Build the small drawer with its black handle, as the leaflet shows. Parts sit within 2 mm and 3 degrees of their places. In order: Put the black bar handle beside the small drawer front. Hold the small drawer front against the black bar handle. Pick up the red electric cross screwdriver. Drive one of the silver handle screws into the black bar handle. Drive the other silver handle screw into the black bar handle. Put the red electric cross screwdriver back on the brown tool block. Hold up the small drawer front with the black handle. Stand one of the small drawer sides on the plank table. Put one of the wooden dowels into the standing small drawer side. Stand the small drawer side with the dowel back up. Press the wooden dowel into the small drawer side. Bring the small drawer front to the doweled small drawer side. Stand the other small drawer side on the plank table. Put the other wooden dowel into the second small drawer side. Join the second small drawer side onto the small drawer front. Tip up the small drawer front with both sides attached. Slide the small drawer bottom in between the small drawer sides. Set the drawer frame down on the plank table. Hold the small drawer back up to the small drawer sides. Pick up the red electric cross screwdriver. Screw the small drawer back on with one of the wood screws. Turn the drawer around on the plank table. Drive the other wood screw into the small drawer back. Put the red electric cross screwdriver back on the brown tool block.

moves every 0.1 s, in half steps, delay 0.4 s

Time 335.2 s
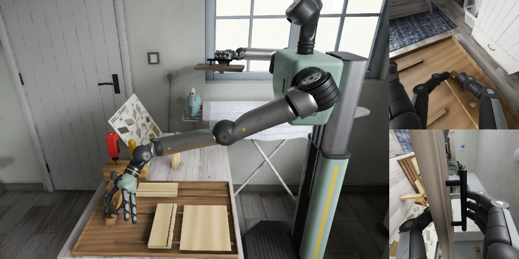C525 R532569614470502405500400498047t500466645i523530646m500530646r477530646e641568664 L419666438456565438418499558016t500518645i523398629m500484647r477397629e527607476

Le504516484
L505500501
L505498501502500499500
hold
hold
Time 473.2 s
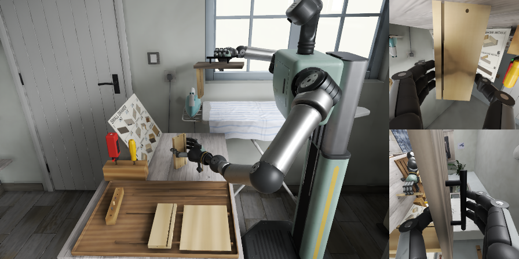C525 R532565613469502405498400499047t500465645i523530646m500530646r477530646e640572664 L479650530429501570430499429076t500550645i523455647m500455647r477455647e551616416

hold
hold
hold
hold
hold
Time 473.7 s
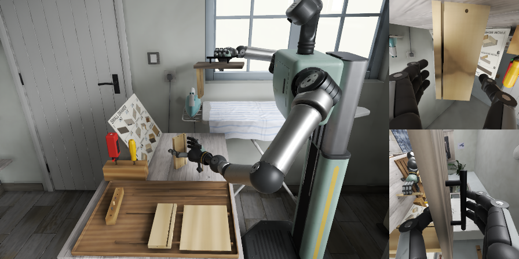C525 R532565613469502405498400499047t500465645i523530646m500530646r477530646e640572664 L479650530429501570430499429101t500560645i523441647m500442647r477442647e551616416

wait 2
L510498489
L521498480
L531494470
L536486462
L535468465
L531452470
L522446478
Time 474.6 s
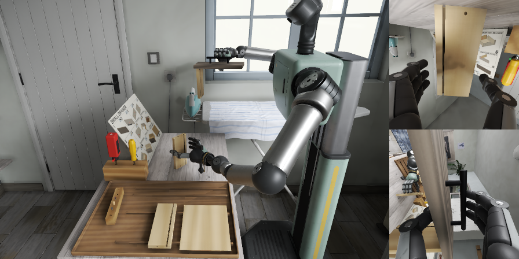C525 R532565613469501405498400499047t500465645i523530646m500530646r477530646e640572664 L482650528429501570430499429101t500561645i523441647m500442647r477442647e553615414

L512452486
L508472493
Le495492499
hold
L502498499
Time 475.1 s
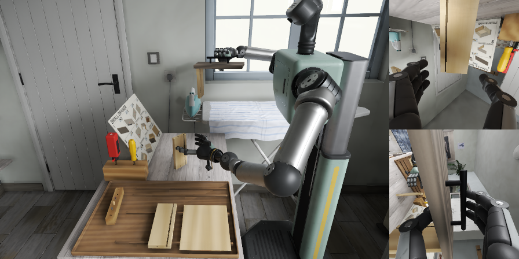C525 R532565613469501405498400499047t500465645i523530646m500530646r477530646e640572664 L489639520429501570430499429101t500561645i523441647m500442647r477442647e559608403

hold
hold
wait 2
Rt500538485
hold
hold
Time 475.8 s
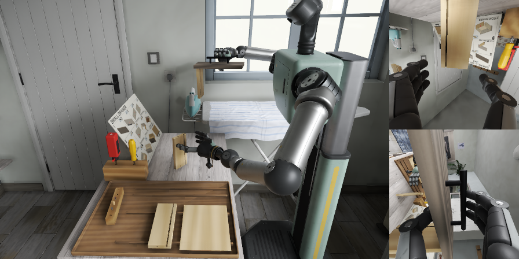C525 R532565613469502405498400499047t500465645i523530646m500530646r477530646e640572664 L489638520429501570430499429101t500561645i523441647m500442647r477441647e558607403

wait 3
Li500498500m500499500r500498500
Lt500504501i500489499m500496500r500488499
Lt500509501i500478495m500491500r500478495
Lt500510501i500466487m500487500r500466487
Lt500508500i500470486m500489499r500470486
Lt500507499i500479487r500479487
Lt500505499i500490492r500490492
Lm500499500r500497497
Lr500496496
Lr500496496
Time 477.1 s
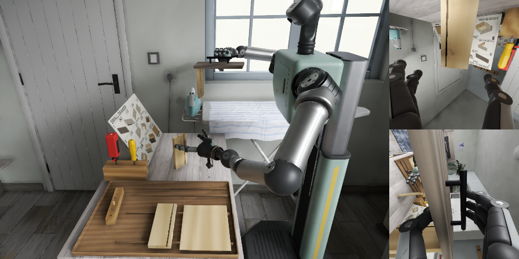C525 R532565613469502405498400499047t500465645i523530646m500530646r477530646e640572664 L489638520429501570430499429126t500572646i523402633m500427647r477401632e558607403

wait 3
L495498491494496501500t500498500m500503500r500496497
L489500486486494504500t500494500m500506500
L484502481476490507500t500491500m500509500
L478502478470488509500t500490500m500510500
L474502476467486508500t500490500m500510500
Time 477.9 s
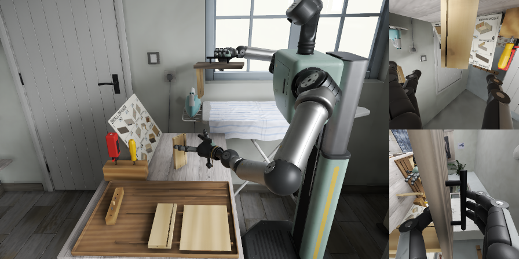C525 R532565613469502405498400499047t500465645i523530646m500530646r477530646e640572664 L489638520428502570430499428126t500576645i523398629m500426646r477401633e558606403

L475502473467486508500t500492500m500510500
L476504475466488506500t500493500m500510500
L476502475464488506500t500494499m500511500
L476502475465488504500t500494499m500511500
L474502476465490504500t500493499m500511500e481484507
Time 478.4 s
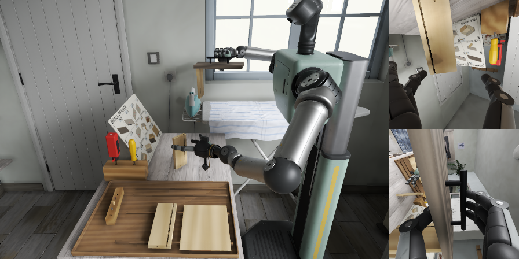C525 R532565613469502405498400499047t500465645i523530646m500530646r477530646e640572664 L483639514421513560439475425104t500563646i523398629m500441647r477398629e557604402

L473502474464490503500t500492500m500512500e479482508
L474504476464492503500t500491500m500512500e481484507
L474504476465492500500t500491500m500512500
L474502476464492498500t500491500m500512500
L476502475464494498500t500491500m500512500
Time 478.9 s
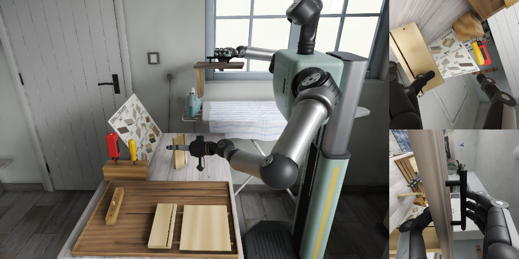C525 R532565613469502405498400499047t500465645i523530646m500530646r477530646e640571664 L475640507414526544449448432078t500553645i523398629m500457647r477398629e553600403

L476504475464494498500t500491500m500512500
L474504476463494497500t500490500m500511500
L474504476465496496500t500489500m500506500
L474502476465498496500t500488500m500504500
Ri500482496 L474502476464496494500t500488500
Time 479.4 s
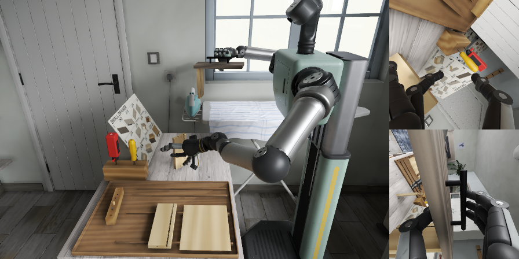C525 R532565613469502405498400499047t500465645i523530646m500530646r477530646e640571664 L467642501412539527453427450048t500541645i523398629m500475647r477398629e548596405

L475502478464496491500t500488500
L474504476464498491500t500496499i500500501m500506498
Ri500481495 L474504476463498489500t500487495i500502502m500521490r500503503
L474504476465498488500t500497500i500500501m500499500r500500499
L472504477466500486500t500499500m500498501r500500499
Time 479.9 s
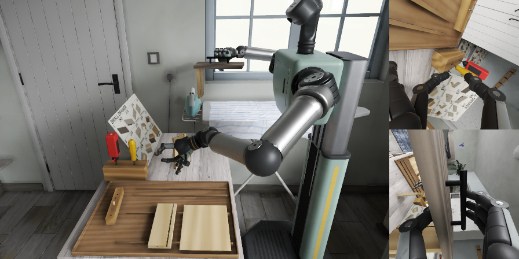C525 R532565613468502405498400499047t500465645i523530646m500530646r477530646e640571664 L459643494413549508451416476024t500526645i523398629m500484647r477398629e543595409

L472504477466500486500t500492498i500503503m500506498r500502502
L474504476466500486500t500499501i500499500m500494502r500498499
L474504476466500486500
L472504477466500483500t500503502e472514561
L472502477466500483500
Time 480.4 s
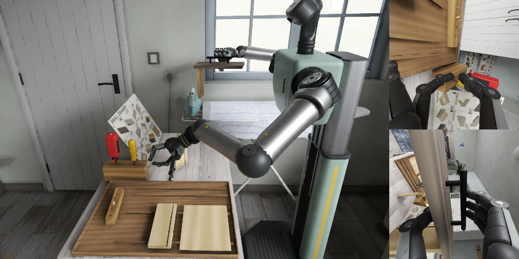C525 R532565613468502405498400499047t500465645i523530646m500530646r477530646e640571664 L451645487419558489442419504010t500518644i523398629m500490645r477399630e540604420

L472500477468500482500
L472502477470502481500e476502557
L471502475470502481500e482500551
L471502475469500479500e482498551
L474502476470500478500
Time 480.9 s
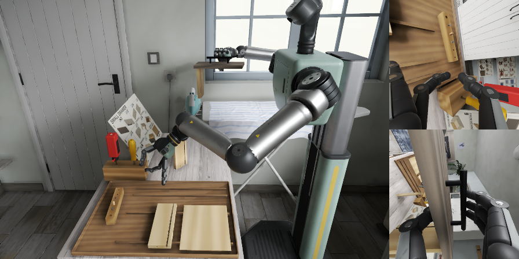C525 R532565613468502405498400499047t500465645i523530646m500530646r477530646e640571663 L443647481428563470430434528015t500517645i523398630m500485646r477397629e533608436

L473502474472502477500
L473502474474502476500
L471504475474502476500
L471502475475502473500
L472502473476502475500
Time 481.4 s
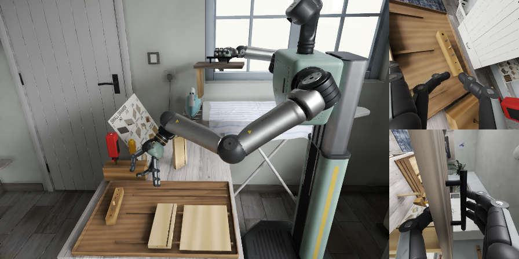C525 R532565613468502405498400499047t500465645i523530646m500530646r477530646e640571663 L435648474442566452419461545015t500517645i523398630m500484646r477397629e527605449

L476506472481502481500
L480512470487500487500
L481520469493500492500
L483524468
L486526469
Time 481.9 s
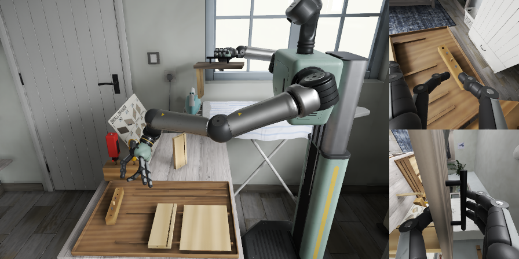C525 R532565613468502405498400499047t500465645i523530646m500530646r477530646e640571663 L427650468457565438415493552015t500517645i523398630m500484646r477397629e520592464

L487526471
L490520476
L494512483
L498506489
hold
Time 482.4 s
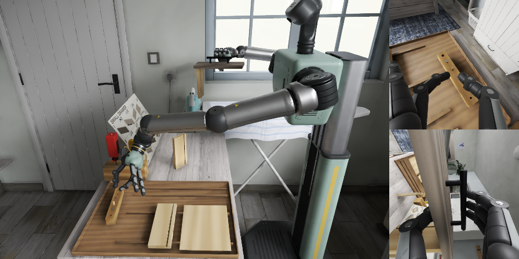C525 R532565613468502405498400499047t500465645i523530646m500530646r477530646e640571663 L422657460460564435415500552015t500517645i523398630m500484646r477397629e520590468

hold
hold
hold
L505498497
hold
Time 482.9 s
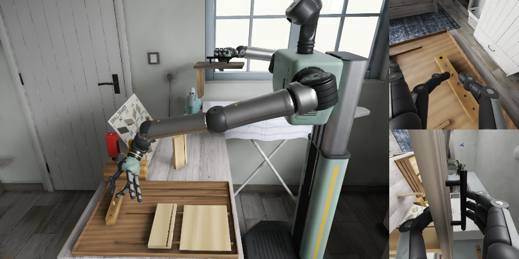C525 R532565613469502405498400499047t500465645i523530646m500530646r477530646e640571663 L420660457460564435415500552015t500517645i523398630m500484646r477397629e520591469

hold
L505498497
hold
hold
hold
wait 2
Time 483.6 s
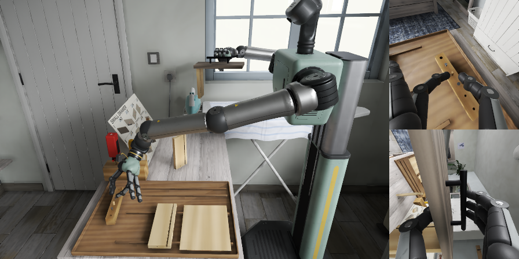C525 R532565613469502405498400499047t500465645i523530646m500530646r477530646e640571663 L420660457460564435415500552015t500517645i523398630m500484646r477397629e520591469

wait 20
Rr500482496
hold
hold
hold
Rr500482495
hold
L504500495
L505506492
L503512489502500499500
L502518487
L502518487
L502516487
